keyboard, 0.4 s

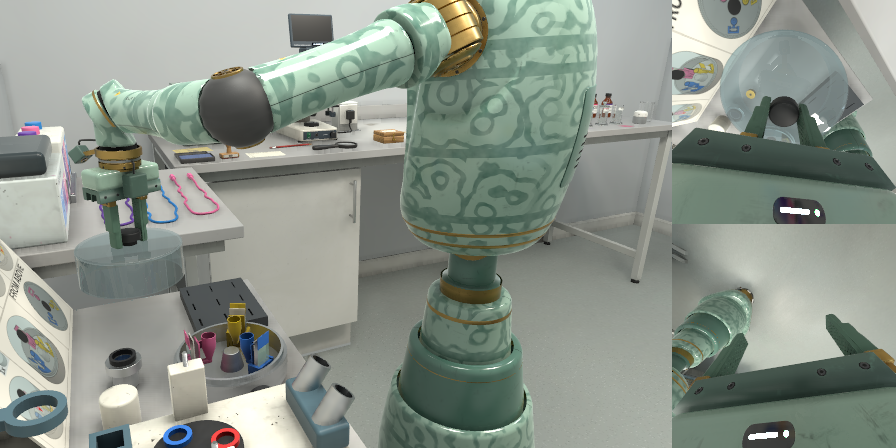R 350 193 1579, 0 100 0, 41 0 91, 110. L -344 307 809, -1 100 -1, 57 1 82, 37. Base. Camera 483, 0 33 94, 100 -1 0

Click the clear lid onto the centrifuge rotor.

L> d76 r2 s50 x8
